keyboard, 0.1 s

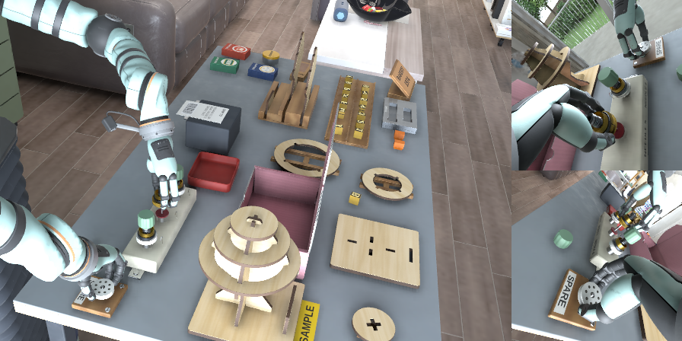R -191 701 601, 0 100 0, 52 0 85, 32, tips 13 17 104, 20 61 105, 5 62 105. L -115 645 783, 0 100 0, -52 0 85, 31, tips 13 -18 105, 20 -62 106, 5 -61 105. Camera 732, 6 58 81, 99 -10 0

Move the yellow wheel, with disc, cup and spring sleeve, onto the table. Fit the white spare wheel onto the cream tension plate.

R> r10 x14 L> r9 x14
